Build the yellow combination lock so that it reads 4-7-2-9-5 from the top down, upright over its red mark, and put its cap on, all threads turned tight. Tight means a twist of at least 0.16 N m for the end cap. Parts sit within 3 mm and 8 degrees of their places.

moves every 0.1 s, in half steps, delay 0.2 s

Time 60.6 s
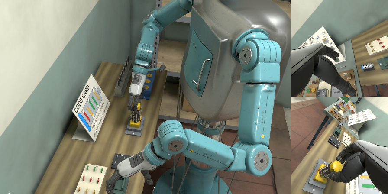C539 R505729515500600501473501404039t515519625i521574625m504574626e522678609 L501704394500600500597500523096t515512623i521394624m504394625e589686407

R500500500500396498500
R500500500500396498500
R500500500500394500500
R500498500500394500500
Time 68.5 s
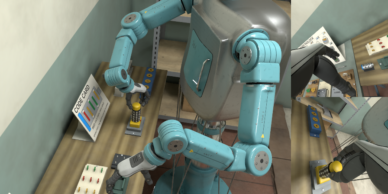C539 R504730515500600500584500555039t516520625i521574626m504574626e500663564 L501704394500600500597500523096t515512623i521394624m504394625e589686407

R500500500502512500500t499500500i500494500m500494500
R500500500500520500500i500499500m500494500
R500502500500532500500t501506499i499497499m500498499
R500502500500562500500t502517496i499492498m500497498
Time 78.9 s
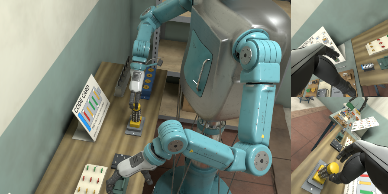C539 R505724515501600500476500403053t514513624i521581626m504582626e520675611 L501704394500600500597500523096t515512623i521394624m504394625e589686407

R485450561500496500500
R487462562500496500500
R488474548500496500500
R493484532
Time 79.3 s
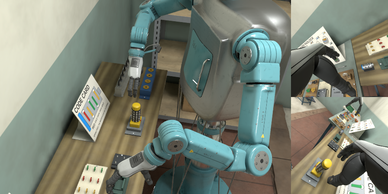C539 R503713524500600500478500402063t515508624i521585626m504586626e520666619 L501704394500600500597500523096t515512623i521394624m504394625e589686407

R495492515
hold
hold
R500500500
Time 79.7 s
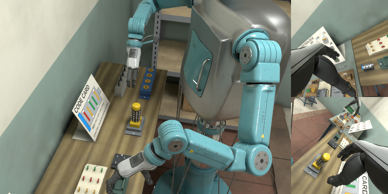C539 R501709532500600500480500402063t515508624i521585626m504586626e522660626 L501704394500600500597500523096t515512623i521394624m504394625e589686407

hold
hold
hold
hold
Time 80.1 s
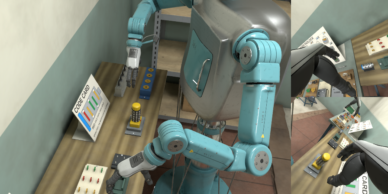C539 R501709532500600500480500402063t515508624i521585626m504586626e522660626 L501704394500600500597500523096t515512623i521394624m504394625e589686407

hold
hold
hold
hold
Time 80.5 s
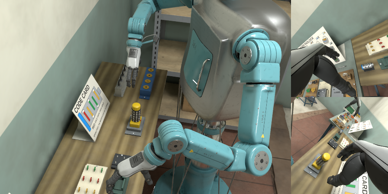C539 R501709532500600500480500402063t515508624i521585626m504586626e522660626 L501704394500600500597500523096t515512623i521394624m504394625e589686407

done
